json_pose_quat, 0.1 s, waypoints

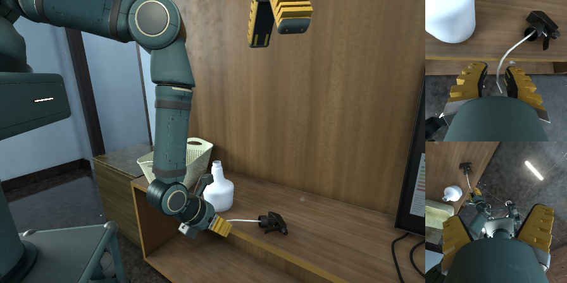R 579 -41 452, 0 0 -100, 0 -100 0, 87. L 503 142 29, 56 39 -73, 60 -80 3, 32. Camera 462 -367 411, 8 96 -28, 99 -10 -6
{"right": {"position": [0.579, -0.041, 0.452], "rotation": [0.000, -1.000, 0.000, 0.000], "gripper": 0.087}, "left": {"position": [0.503, 0.142, 0.029], "rotation": [0.103, -0.880, -0.301, -0.354], "gripper": 0.032}}

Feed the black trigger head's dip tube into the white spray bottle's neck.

{"right": {"position": [0.578, -0.041, 0.452]}, "left": {"position": [0.497, 0.138, 0.048], "rotation": [0.100, -0.878, -0.303, -0.355], "gripper": 0.030}}
